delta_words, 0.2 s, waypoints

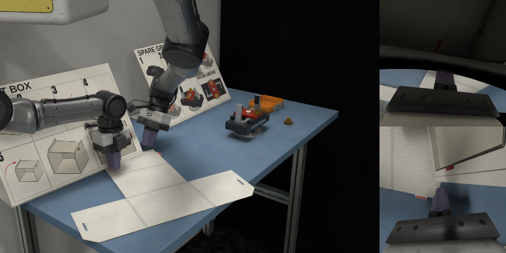R -133 557 1230, -28 91 -32, -75 0 66, 0. L -218 558 1088, 1 100 -3, 70 1 71, 0. Base. Camera 584, 0 38 93, 100 0 0

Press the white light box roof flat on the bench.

R left 3 near 2 tipaway 0 open 1 L right 5 down 3 away 7 ccw 1 B500500500
